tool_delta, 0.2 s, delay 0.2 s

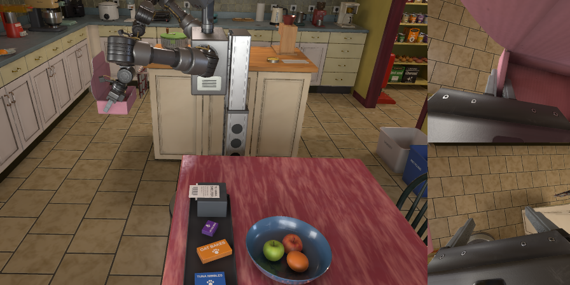R -494 496 1897, -43 88 21, -6 -26 96, 110. L -500 623 1440, -54 84 -1, -2 0 100, 9. Base. Camera 832, 1 48 88, 100 -3 0

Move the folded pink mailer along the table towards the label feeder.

R500499499500500500500 L499499500500500500491 B500500413
